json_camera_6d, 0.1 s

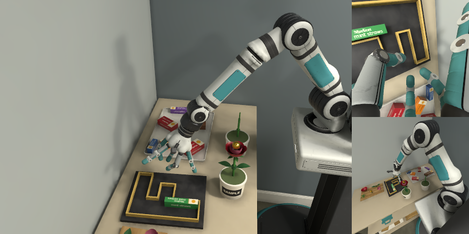R -36 177 1239, -45 78 43, -28 -58 76, 40, tips 0 -28 147, 111 -36 131, 16 23 146, -16 23 147, -111 -36 131. Base. Camera 1001, -3 -82 -57
{"arm": {"position": [-0.036, 0.177, 1.239], "rotation": [-0.846, -0.224, -0.485, -0.284, -0.579, 0.764], "gripper": 0.040, "thumb": [0.000, -0.028, 0.147], "index": [0.111, -0.036, 0.131], "middle": [0.016, 0.023, 0.146], "ring": [-0.016, 0.023, 0.147], "little": [-0.111, -0.036, 0.131]}, "base": [0.000, 0.000, 0.000]}

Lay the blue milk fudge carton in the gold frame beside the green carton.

{"arm": {"position": [-0.051, 0.149, 1.267], "rotation": [-0.788, -0.127, -0.602, -0.399, -0.639, 0.657], "gripper": 0.040, "thumb": [0.000, -0.028, 0.147], "index": [0.114, -0.037, 0.128], "middle": [0.016, 0.023, 0.146], "ring": [-0.016, 0.023, 0.147], "little": [-0.113, -0.037, 0.128]}, "base": [0.000, 0.000, 0.000]}
